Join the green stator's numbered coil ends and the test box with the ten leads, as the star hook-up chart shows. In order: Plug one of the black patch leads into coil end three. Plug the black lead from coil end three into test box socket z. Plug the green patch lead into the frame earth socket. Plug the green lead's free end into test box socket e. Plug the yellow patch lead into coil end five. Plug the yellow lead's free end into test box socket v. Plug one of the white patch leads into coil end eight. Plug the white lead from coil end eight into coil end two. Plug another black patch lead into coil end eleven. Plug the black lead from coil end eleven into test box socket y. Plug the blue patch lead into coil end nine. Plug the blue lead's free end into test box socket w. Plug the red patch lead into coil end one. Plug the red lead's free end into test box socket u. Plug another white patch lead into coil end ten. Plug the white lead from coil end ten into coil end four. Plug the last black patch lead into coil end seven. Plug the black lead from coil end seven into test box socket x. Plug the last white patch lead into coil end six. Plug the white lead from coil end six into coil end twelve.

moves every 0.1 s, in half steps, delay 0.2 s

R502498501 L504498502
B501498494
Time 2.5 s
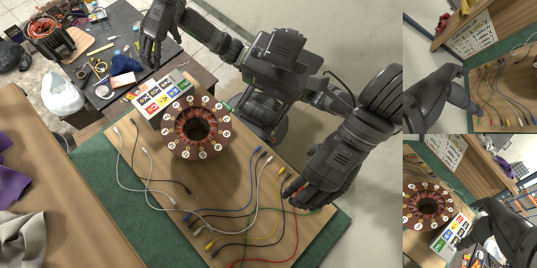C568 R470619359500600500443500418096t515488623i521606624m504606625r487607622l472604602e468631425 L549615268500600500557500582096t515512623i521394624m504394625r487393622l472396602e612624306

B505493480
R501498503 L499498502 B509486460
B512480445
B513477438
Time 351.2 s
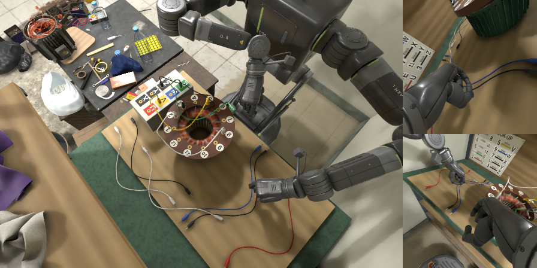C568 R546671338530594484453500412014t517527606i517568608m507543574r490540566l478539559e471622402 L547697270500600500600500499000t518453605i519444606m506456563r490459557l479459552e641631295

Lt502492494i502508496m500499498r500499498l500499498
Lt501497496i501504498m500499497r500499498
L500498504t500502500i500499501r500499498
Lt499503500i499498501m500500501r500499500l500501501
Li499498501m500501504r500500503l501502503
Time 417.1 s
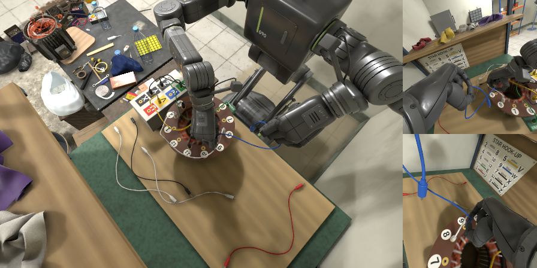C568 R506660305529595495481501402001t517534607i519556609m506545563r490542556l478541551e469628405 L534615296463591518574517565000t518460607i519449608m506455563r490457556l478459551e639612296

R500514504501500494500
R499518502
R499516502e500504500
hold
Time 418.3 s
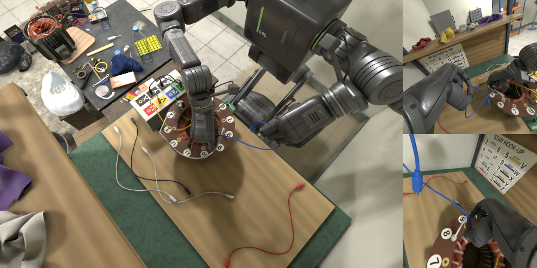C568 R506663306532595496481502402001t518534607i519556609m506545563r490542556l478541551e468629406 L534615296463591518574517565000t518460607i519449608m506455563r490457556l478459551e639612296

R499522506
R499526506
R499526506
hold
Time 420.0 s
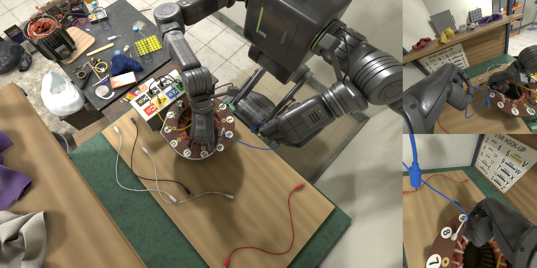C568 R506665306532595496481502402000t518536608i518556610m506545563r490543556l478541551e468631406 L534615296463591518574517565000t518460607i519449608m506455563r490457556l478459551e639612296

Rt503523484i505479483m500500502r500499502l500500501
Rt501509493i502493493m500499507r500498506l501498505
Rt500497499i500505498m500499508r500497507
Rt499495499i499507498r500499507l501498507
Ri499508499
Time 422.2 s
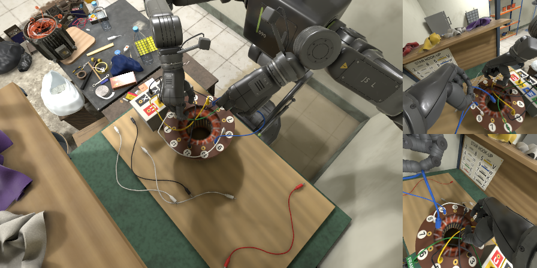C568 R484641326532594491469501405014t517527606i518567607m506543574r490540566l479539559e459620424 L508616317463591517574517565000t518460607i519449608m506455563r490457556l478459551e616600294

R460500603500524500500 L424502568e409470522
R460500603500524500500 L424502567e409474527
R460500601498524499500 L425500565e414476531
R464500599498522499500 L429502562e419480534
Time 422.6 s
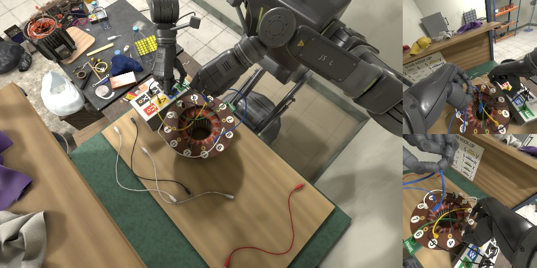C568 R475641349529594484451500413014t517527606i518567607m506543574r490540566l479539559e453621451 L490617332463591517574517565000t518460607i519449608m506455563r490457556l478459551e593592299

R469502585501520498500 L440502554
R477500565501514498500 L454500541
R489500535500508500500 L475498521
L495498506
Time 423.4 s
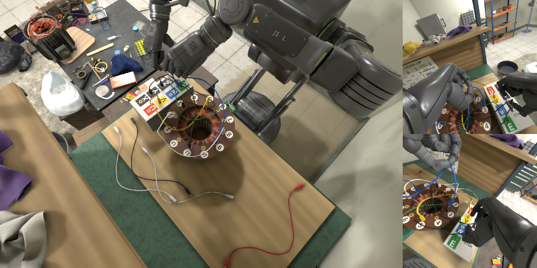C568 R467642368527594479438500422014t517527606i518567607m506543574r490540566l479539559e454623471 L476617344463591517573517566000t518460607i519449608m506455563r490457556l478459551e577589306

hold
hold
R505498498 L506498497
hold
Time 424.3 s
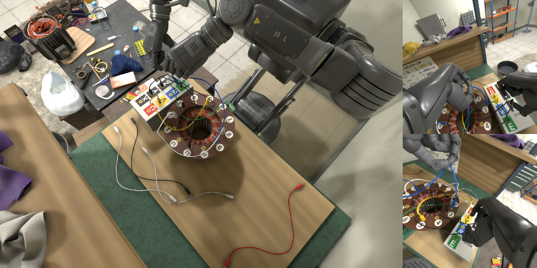C568 R467642368527594479438500422014t517527606i518567607m506543574r490540566l479539559e454623470 L476617344463591517574517565000t518460607i519449608m506455563r490457556l478459551e577589306

R492504437519478476500
R498502436518480478500 L502498496
R517496446513486484500
R535492460506492492500e503484447
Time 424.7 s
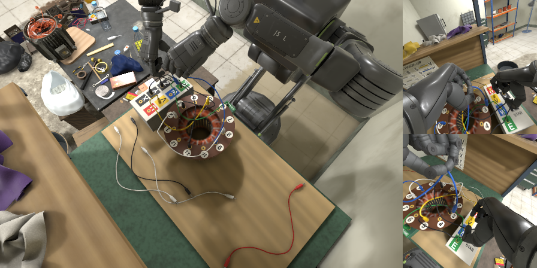C568 R466642359540591492448515416014t517527606i518567607m506543574r490540566l479539559e453623455 L476618344463591517574517566000t518460607i519449608m506455563r490457556l478459551e577589306

R542488472t500503499i500497499m500500499r500500499
R537490481t500500501i499500500m499500500r499500500
R522494489t500503499i500497499m500500499r500500499l500500499
Rt500499501i500501501m500500501r500500501l500500501
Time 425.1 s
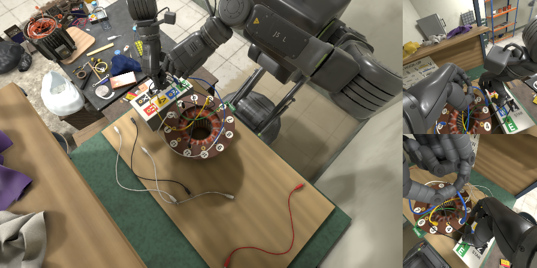C568 R471641352545589498454522414013t517527606i518567607m506543574r490540566l479539559e453620448 L476617344463591517574517565000t518460607i519449608m506455563r490457556l478459551e577589306

R503498499r500500501l500500501
Rr500500501
Rt500500499i500499500
Rt500501500r500500499l500500499
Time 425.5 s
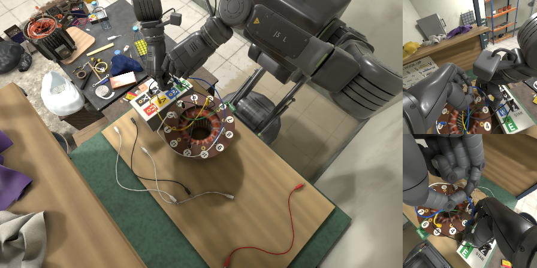C568 R473641350545589498453522414012t517528606i518566608m506543574r490540566l479539560e453620446 L476617344463591517574517565000t518460607i519449608m506455563r490457556l478459551e577589306

R502496501t500503500i500497500
Rt500504500i500495500
Rt500504500
Ri501495500
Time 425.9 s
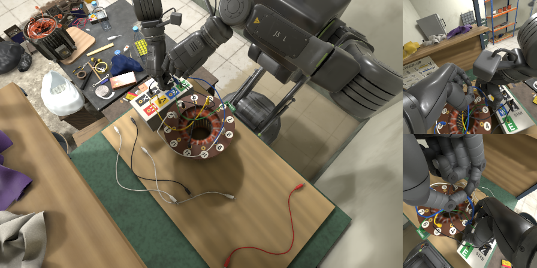C568 R474641350545589498453522414011t517528606i518565608m506543575r490540566l478539560e453620446 L476617344463591517574517565000t518460607i519449608m506455563r490457556l478459551e577589306

Rt500502500i501495500
Rt500502500i501495500
Rt500502500i500495500
Rt500503500i500495500
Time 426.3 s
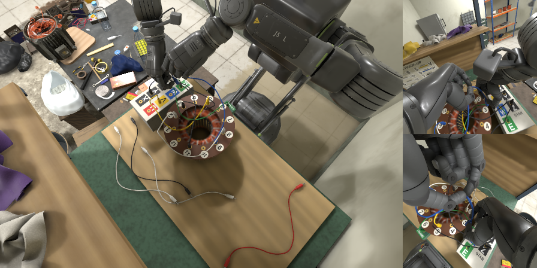C568 R473641350545589498453522414003t517533606i519559608m506543575r490540566l478539559e453620446 L476617344463591517574517565000t518460607i519449608m506455563r490457556l478459551e577589306

Rt500502500i500497500
Rt501505497i501494496m500500498r500500499
Rt502511493i503489492m500500497r500500497l501500497
Rt502517489i504484488m500500497
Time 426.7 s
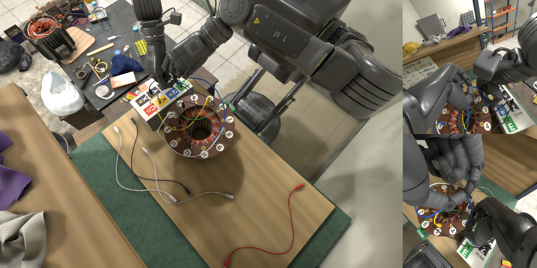C568 R473641350545589498453522414001t517534607i518556609m506543574r490540566l478539559e453620446 L476617344463591517574517565000t518460607i519449608m506455563r490457556l478459551e577589306

Rt502517490m500500497r500500497
Rt502518489i504483488m500500497r500500497l501501498
Rm500500497l501501498
Rm500500497r500500497l500500498
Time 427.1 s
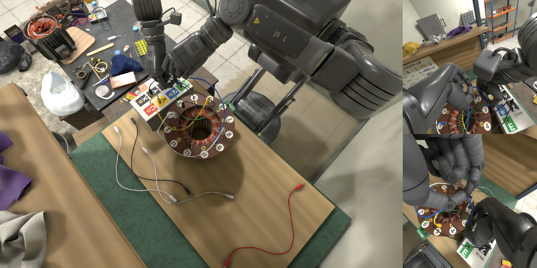C568 R473641350545589498453522414001t518534607i519556608m506543571r490540563l479539557e453620446 L476617344463591517574517565000t518460607i519449608m506455563r490457556l478459551e577589306

Rm500500497r500500497l500500498
R499496502 L499498502
R480492508495496509500m500500497r500501498l500501498 L483494507
R458488512491492518500 L463494514
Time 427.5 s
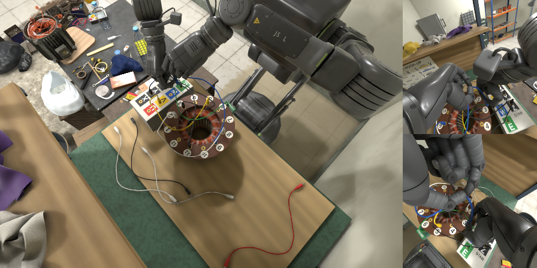C568 R473641350545589498453522414001t518534607i519556608m507543567r490540559l479540554e453620446 L476617344463591517574517565000t518460607i519449608m506455563r490457556l478459551e577589306

R442494517488492523500 L451504520
R439510518488492523500m500501498r499501499l500501499 L450522521
R461544514491494518500 L475558514500500500500e472520506
R488578505494496511500 L501590507e490530488
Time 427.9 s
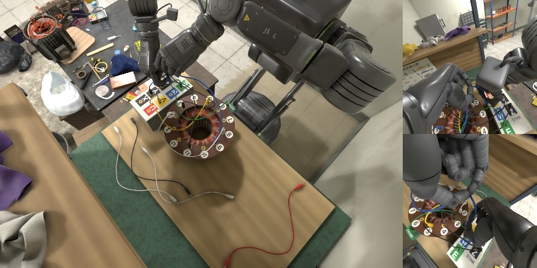C568 R466640352536593495455513411001t518534607i519556608m507543564r490541558l479541552e453620450 L470617346463591517574517565000t518460607i519449608m506455563r490457556l478459551e571589309

R504596500497498505500r500501499 L518604500e498540478
R507592499 L516598499e495542479
R507576504499500502500 L512580504e491536486
R507556508 L506560510e490526493
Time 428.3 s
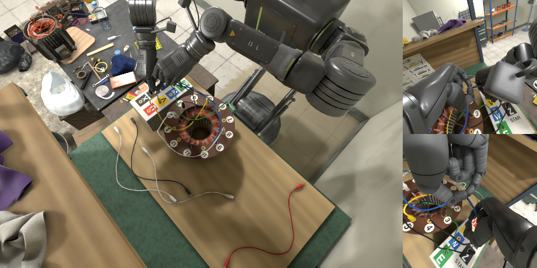C568 R460654354528596491458504410001t518534607i519556608m507545563r490542557l478541552e452628456 L467633348463591517574517565000t518460607i519449608m506455563r490457556l478459551e568594308

R509532518499500502500 L508534520
R510514528 L513514527
R515504532 L515504532
R514502530 L514502530
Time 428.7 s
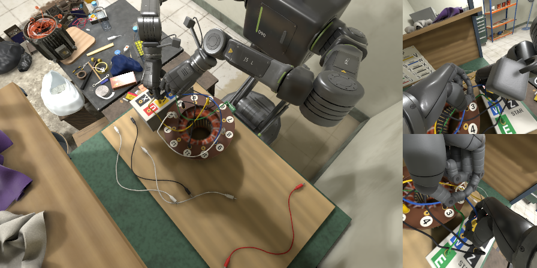C568 R461666355528596491458504410001t518534607i519556608m507545563r490542556l478541551e453633460 L468647350463591518574517565000t518460607i519449608m506455563r490457556l478459551e566600307

R510500519 L509500518
L503498506
hold
hold
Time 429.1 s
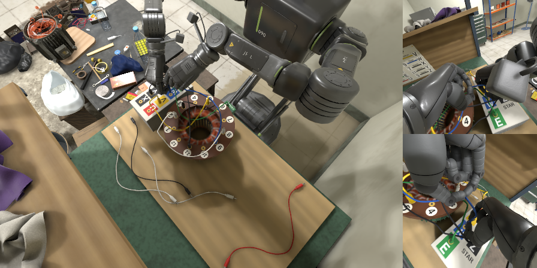C568 R463668361527596491458503410001t518534607i519556608m507545563r490542556l478541551e453634465 L470648355463591517574517565000t518460607i519449608m506455563r490457556l478459551e564600308

hold
hold
R500504500503500499500 L503510499
R500512500504500500500 L503520499
R501518498 L502528501
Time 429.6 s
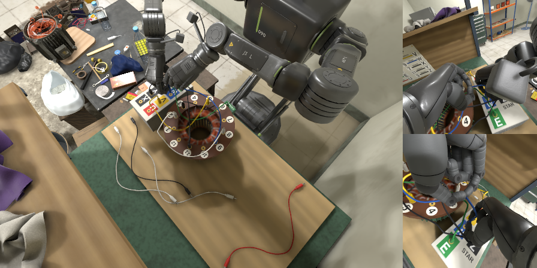C568 R463668361527596491458503409001t518534607i519556608m507545563r490542556l478541551e453634465 L470648355463591517574517565000t518460607i519449608m506455563r490457556l478459551e564600308

R503516499 L502524501
hold
hold
L503498499
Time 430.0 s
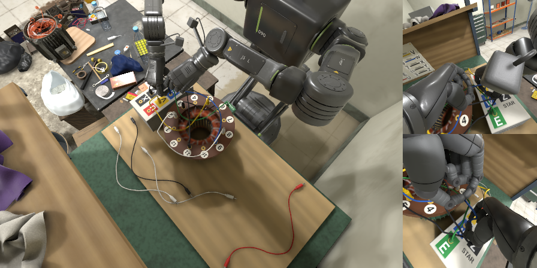C568 R462671361527596493458505410001t518534607i519555608m507545563r490542556l478541551e453635465 L470653355463591517574517565000t518460607i519449608m506455563r490457556l478459551e562603308

hold
R503500499
hold
hold
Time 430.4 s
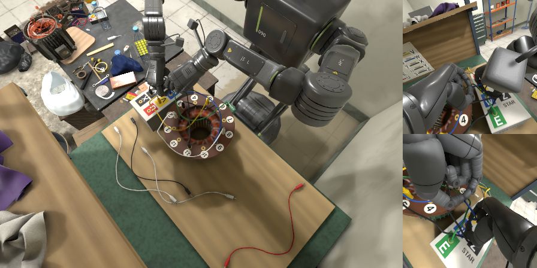C568 R462671361527596493458505410001t518534607i519555608m507544563r490542556l478541551e453635465 L470653355463591517574517565000t518460607i519449608m506455563r490457556l478459551e562603308

L503498499
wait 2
R504506500t503525483i505477483r500501500
R504512500t503528480i506475480 L503498499
R504516502i506475479
R504518502t504529478i506474478
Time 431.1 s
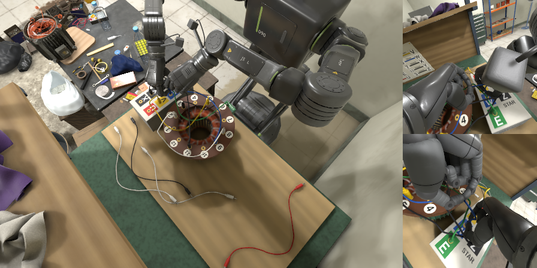C568 R462671361527596493458505410001t518534607i519555609m507545563r490542556l478541551e453635465 L470653355463591517574517565000t518460607i519449608m506455563r490457556l478459551e562603308

R503522504r500500499
R503524504t504529479m500501500
R503520504
hold
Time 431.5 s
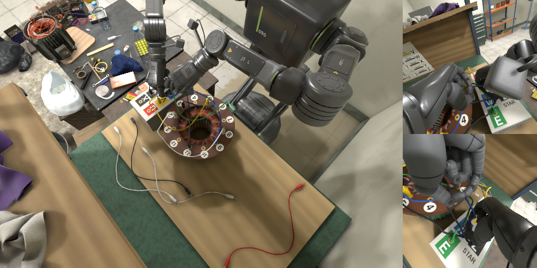C568 R462673361527596492458505410001t518534607i519555609m507545563r490543556l478541551e453636465 L470653355463591517574517565000t518460607i519449608m506455563r490457556l478459551e562603308

hold
R504504502e499494497
R503494499e498490495
R503492499
hold
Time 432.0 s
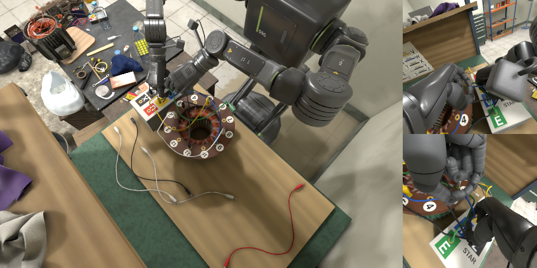C568 R462673361527596492458505410001t518534607i519556609m507545563r490543556l478541551e453636465 L470653355463591517574517565000t518460607i519449608m506455563r490457556l478459551e562603308

Rt504529477
Rt504529477i506472476 L504498500
hold
R503496499 Lt502489492i502509492m500500502r500501502l500501501
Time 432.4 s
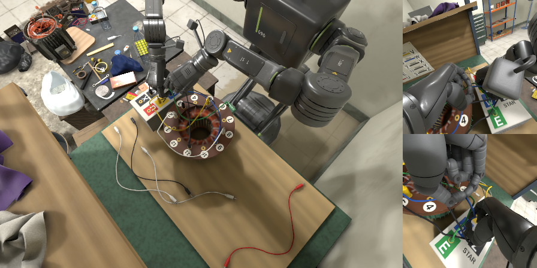C568 R462673361527596493458505410001t518535608i519556609m507545563r490543556l478541551e453635465 L470653355463591517574517565000t518460607i519449608m506455563r490457556l478459551e563603308

R503500499i506473477 Lt500502497i499495497m500501507r500501503l501502506
Rt503523483i504479483m500499502r500499502l500500501 Lt500512500i498485499m500501507r500502508l501502505
Rt501509494i501494493m500498507r500498506l501498505 Lt500514500i498484500r500501505
Rt500498498i499505498m500500508 Lm500500502l500500502
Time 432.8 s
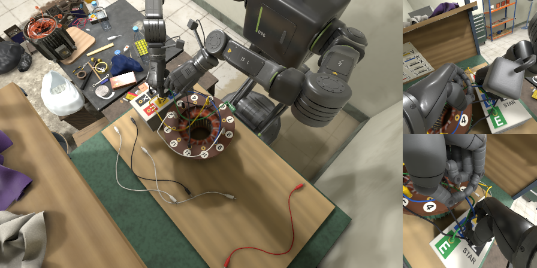C568 R462673361527596493458505410001t517535608i519556610m507545563r490543556l478541551e453635465 L470653355463591517574517565000t517460606i519447607m506456565r490458558l478460553e563603308

Rt500496499i499507498m500499508l501498507 Li500496501m500500505r500500502l500500502
Rt500495499i499507499r500500502l500499505 Lt500501500
Rt500496500i499504500m500499503r500500502l500500504 Lr500500502l500500502
Rt500497500i500501500r500500502l500500503 Lr500500502
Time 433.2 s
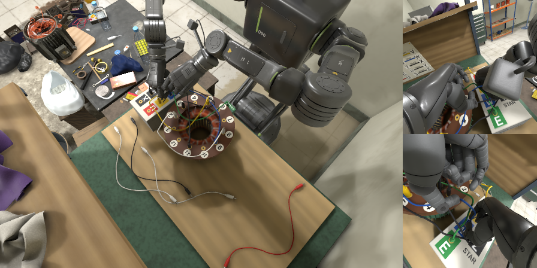C568 R462673361527596493458505410003t517534606i518560607m507544571r490541562l479539557e453635465 L470653355463591517574517565015t517474606i517432607m506457571r490459563l479461557e563603308

Rr500500502
Rr500500502 Lr500501501l501500501
R502492501t500495500i499503500 L504496497500502500500
R502468501t500494500i499504500 L507482488500512500500e523492487
R498442504t500494500 L511466474500522500500e544486476
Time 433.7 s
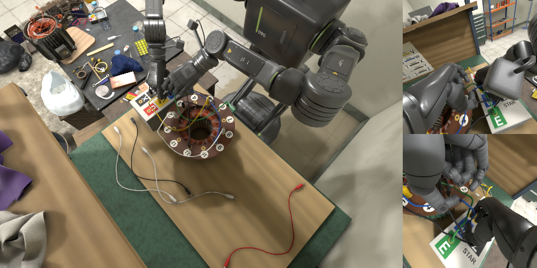C568 R462673361527596493458505410008t517530606i518563607m507543574r490541565l479539561e453635465 L470653355463591517574517565014t517474606i518432608m506456575r490459566l478461559e563603308

R500416509l500500499 L520448463500528500500
R500404518l500500498 L525440461500528500500
R501396528 L527440467501524503500
R504402536 L524452476501516503500
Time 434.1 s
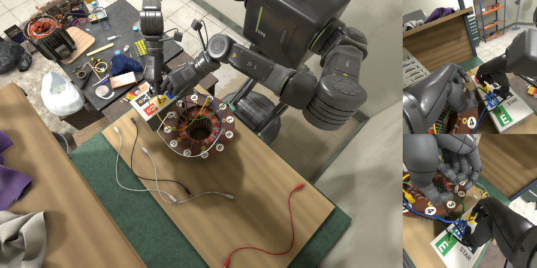C568 R462661362527596493458505410016t517524606i517567607m507543574r490541566l479539561e453630465 L472646350467592523583517553014t517474606i518432608m506456575r490460566l479461560e573601302

R508410536t503495501 L518470487500508500500
R509422534e504466514 L512484499
R502462517t500500501
R496488503t499502500
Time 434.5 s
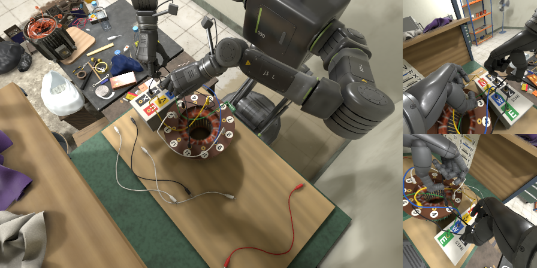C568 R461645367528596492458505409015t517525606i517567607m507543574r490541566l479539560e454625468 L476638345468591526588517545014t517474606i518432608m506456575r490460566l479461560e579600300

hold
hold
Rt500501500
hold
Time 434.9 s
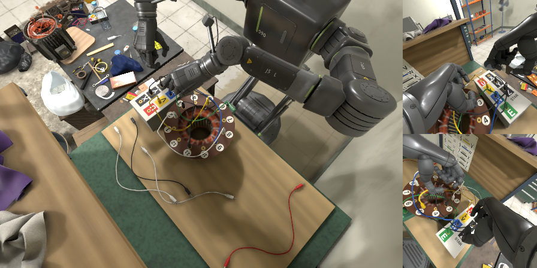C568 R461640370527596493458505410015t517525606i517567607m507543574r490541566l479539560e454622468 L476638346469591526588517545014t517474606i518432608m506456575r490460566l479461560e579600300

R506496501 L505496503
R506496501 L506496501
hold
hold
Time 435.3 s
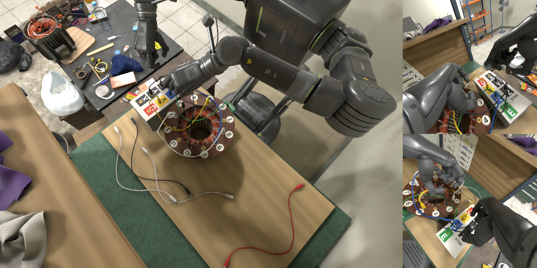C568 R462640370527596493458505410014t517526606i517567607m507543574r490541566l479539560e454622468 L476638346469591526588517545014t517474606i518432608m506456575r490460566l479461560e579600300

hold
L522496480498502499500e524496492
L543492457495506497500
L563490431494508495500
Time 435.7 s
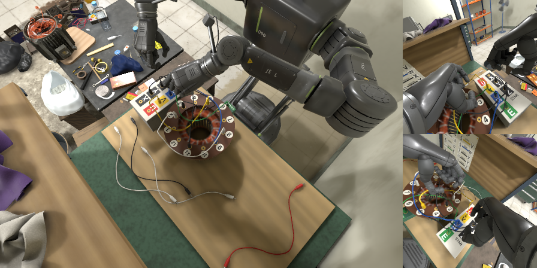C568 R462640370527596493458505410014t517526606i517567607m507543574r490541566l479539560e454622468 L477638345469592526588517544014t517474606i518432608m506456575r490460566l479461560e581600299

R510496498 L573490421492510494500
R531498496 L577490418490512493500e588512478
R557500494498502499500 L576488420490512493500
R583502492496502498500 L576488420492510494500
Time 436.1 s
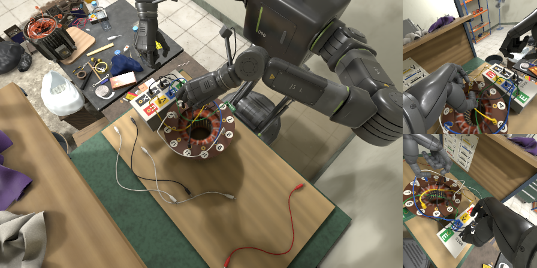C568 R463640370527596493458505410014t517526606i517567607m507543574r490541566l479539560e454622468 L489637332474594523591516539014t517474606i518432608m506456575r490460566l479461560e593601295

R600504489496502498500 L575488417492510494500
R612504489496502498500 L576490416490512493500
R612504489496504498500 L575492417491512491500e568520500
R607504490496504498500 L575498422490510493500e566520503
